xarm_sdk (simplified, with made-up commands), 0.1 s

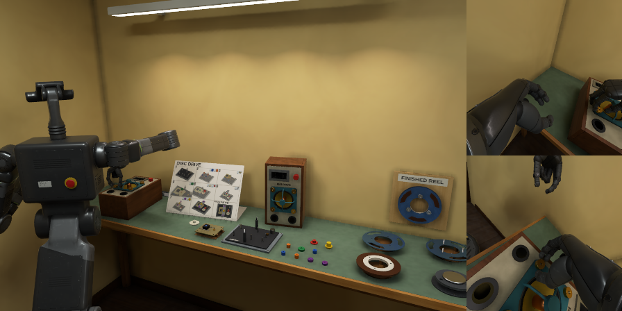R 466 -82 160, 1 0 -100, 25 97 0, 28, tips 15 25 124, 24 68 125, 7 68 125, -10 40 66, -22 40 59. L 403 130 221, 24 -66 -71, -94 -35 0, 29, tips 15 -25 124, 24 -68 125, 6 -69 126, -10 -40 66, -21 -39 60. Base. Camera -1505 -610 836, 96 -7 -26, -8 -100 -2
right.set_servo_cartesian([466.0, -82.3, 159.6, 179.8, 0.3, 165.3])
right.set_gripper_position(244)
right.move_thumb(15.0, 25.3, 124.4)
right.move_index(24.1, 67.7, 125.3)
right.move_middle(6.5, 68.1, 125.0)
right.move_ring(-10.0, 40.2, 66.1)
right.move_little(-21.8, 39.6, 59.1)
left.set_servo_cartesian([403.3, 130.3, 220.9, 179.9, -45.0, -69.6])
left.set_gripper_position(257)
left.move_thumb(15.2, -24.7, 124.2)
left.move_index(23.6, -68.3, 124.9)
left.move_middle(6.1, -69.2, 125.8)
left.move_ring(-9.7, -40.1, 66.1)
left.move_little(-21.1, -38.6, 60.0)
base.move(0.0, 0.0, 0.0)

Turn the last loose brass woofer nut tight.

right.set_servo_cartesian([466.6, -82.9, 159.6, 180.3, 0.5, 185.8])
right.move_thumb(15.2, 25.1, 124.4)
right.move_index(24.0, 67.7, 125.3)
right.move_middle(6.5, 67.8, 125.2)
right.move_ring(-10.1, 39.7, 66.1)
right.move_little(-20.8, 38.6, 59.9)
left.set_servo_cartesian([403.2, 130.1, 221.3, 180.0, -45.0, -69.7])
left.set_gripper_position(259)
left.move_thumb(15.2, -24.1, 124.2)
left.move_ring(-9.8, -40.2, 65.5)
left.move_little(-20.8, -38.6, 60.0)
base.move(0.0, -0.1, 0.0)
